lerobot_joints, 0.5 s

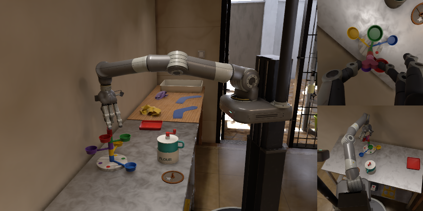R joints -12 71 -58 51 -97 -95 67, 789 -123 279, 1 0 -100, -38 93 -1, 41, tips 0 -34 175, 30 99 175, 0 31 177, -30 102 174. Torso joints 912. Base. Camera 708 1321 802, -13 -94 -30, -99 15 -2
{"j1.pos": -12.0, "j2.pos": 71.0, "j3.pos": -58.0, "j4.pos": 50.6, "j5.pos": -96.8, "j6.pos": -94.7, "j7.pos": 66.7, "grip.pos": 27, "thumb_x.pos": 0.0, "thumb_y.pos": -33.9, "thumb_z.pos": 175.0, "index_x.pos": 30.3, "index_y.pos": 99.4, "index_z.pos": 174.8, "middle_x.pos": 0.0, "middle_y.pos": 30.7, "middle_z.pos": 176.9, "ring_x.pos": -30.3, "ring_y.pos": 101.9, "ring_z.pos": 174.0, "t1.pos": 912.3, "forward.pos": 0.0, "left.pos": 0.0, "turn_left.pos": 0.0}

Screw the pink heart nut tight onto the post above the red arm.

{"j1.pos": -12.1, "j2.pos": 71.2, "j3.pos": -58.4, "j4.pos": 50.8, "j5.pos": -96.4, "j6.pos": -94.7, "j7.pos": 88.5, "grip.pos": 18, "thumb_x.pos": 0.0, "thumb_y.pos": -12.3, "thumb_z.pos": 168.1, "index_x.pos": 30.3, "index_y.pos": 99.2, "index_z.pos": 175.0, "middle_x.pos": 0.0, "middle_y.pos": -1.2, "middle_z.pos": 165.1, "ring_x.pos": -30.3, "ring_y.pos": 107.8, "ring_z.pos": 169.7, "t1.pos": 912.2, "forward.pos": 0.0, "left.pos": 0.0, "turn_left.pos": 0.0}
